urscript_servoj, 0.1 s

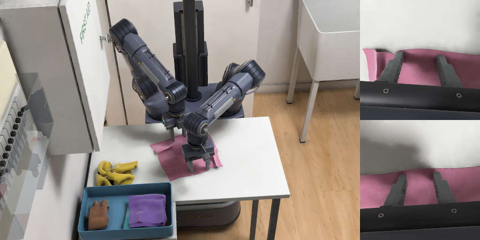R joints -27 19 4 111 -21 62 21, 365 -78 894, 0 0 -100, -37 93 0, 41. L joints -14 54 29 61 -42 85 -122, 548 -3 895, -1 4 -100, 22 -97 -4, 53. Torso joints 395. Base. Camera 1709 -53 2169, -75 -1 -66, 3 100 -5
servoj([-0.4689, 0.3331, 0.0676, 1.9390, -0.3696, 1.0786, 0.3599]) # right
rq_move(159) # right
servoj([-0.2416, 0.9509, 0.5137, 1.0706, -0.7254, 1.4873, -2.1380]) # left
rq_move(133) # left
set_torso([0.395])
set_base([0.000, 0.000, 0.0000])

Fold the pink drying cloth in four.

servoj([-0.4685, 0.3350, 0.0670, 1.9415, -0.3706, 1.0745, 0.3608]) # right
servoj([-0.2261, 0.9413, 0.5225, 1.0879, -0.7168, 1.4647, -2.1399]) # left
